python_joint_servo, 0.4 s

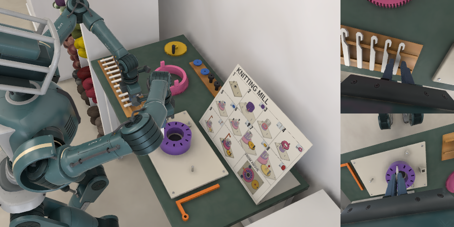R joints 123 20 -119 98 -61 72 -119, 439 -62 154, 0 -1 -100, -9 100 -1, 4. L joints 109 47 -124 118 -87 66 72, 395 200 31, 0 0 -100, 10 -100 0, 20. Torso joints 320. Base. Camera 184 -861 1143, 23 63 -74, 94 -34 0
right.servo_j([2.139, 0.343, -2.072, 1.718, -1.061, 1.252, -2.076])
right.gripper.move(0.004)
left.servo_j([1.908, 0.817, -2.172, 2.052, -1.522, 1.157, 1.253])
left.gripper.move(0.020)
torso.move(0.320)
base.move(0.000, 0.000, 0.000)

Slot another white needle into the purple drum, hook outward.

right.servo_j([2.121, 0.339, -2.081, 1.722, -1.079, 1.235, -2.072])
right.gripper.move(0.000)
left.servo_j([1.885, 0.814, -2.182, 2.053, -1.555, 1.135, 1.267])
left.gripper.move(0.000)
